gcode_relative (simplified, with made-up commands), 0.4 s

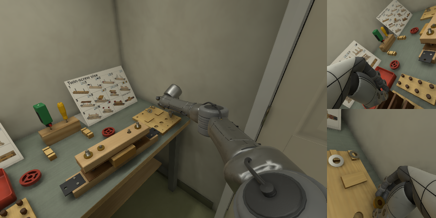R 770 -668 840, 0 0 -100, 69 -73 0, 26, tips 15 27 134, 26 68 135, 7 70 135, -10 43 71. L 573 239 1053, 0 0 -100, -94 34 0, 0, tips 18 -45 134, 26 -55 135, 6 -53 135, -11 -45 65. Base. Head -40 31. Camera 125 -59 1419, 65 -55 -52, -64 -76 0

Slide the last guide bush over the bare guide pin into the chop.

T1 G91 G1 X0.0 Y0.0 Z0.0 A0.0 B0.0 C0.0 S7.8
T1 M100 (thumb) 0.5 4.3 -0.7
T1 M100 (index) -0.9 0.4 -0.8
T1 M100 (middle) 0.0 -2.8 -0.7
T1 M100 (ring) 0.0 0.1 -4.4
